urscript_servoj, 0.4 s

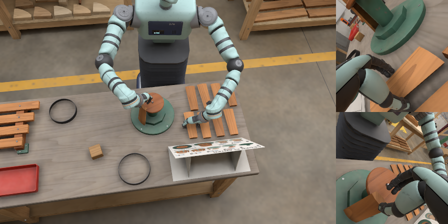R joints 87 37 -49 58 163 -137 -35, 544 -120 1025, 0 -3 -100, -67 75 -2, 29, tips 13 18 104, 18 60 105, 3 60 105. L joints 68 44 -60 67 126 -72 -40, 580 143 836, 0 0 -100, -11 99 0, 61, tips 12 -2 105, 17 -76 106, 3 -75 105. Torso joints 226. Base. Camera 1271 -78 2381, -45 5 -89, 3 100 4
servoj([1.5194, 0.6503, -0.8523, 1.0047, 2.8423, -2.3877, -0.6028]) # right
rq_move(162) # right
set_thumb([0.013, 0.018, 0.104]) # right
set_index([0.018, 0.060, 0.105]) # right
set_middle([0.003, 0.060, 0.105]) # right
servoj([1.1889, 0.7753, -1.0421, 1.1677, 2.1905, -1.2599, -0.6992]) # left
rq_move(62) # left
set_thumb([0.012, -0.002, 0.105]) # left
set_index([0.017, -0.076, 0.106]) # left
set_middle([0.003, -0.075, 0.105]) # left
set_torso([0.226])
set_base([0.000, 0.000, 0.0000])

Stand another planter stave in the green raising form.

servoj([1.5193, 0.6505, -0.8522, 1.0056, 2.8419, -2.3872, -0.6024]) # right
servoj([1.1773, 0.7895, -1.0381, 1.1974, 2.1845, -1.2461, -0.6959]) # left
rq_move(71) # left
set_thumb([0.012, -0.004, 0.105]) # left
set_index([0.018, -0.072, 0.106]) # left
set_middle([0.003, -0.073, 0.105]) # left
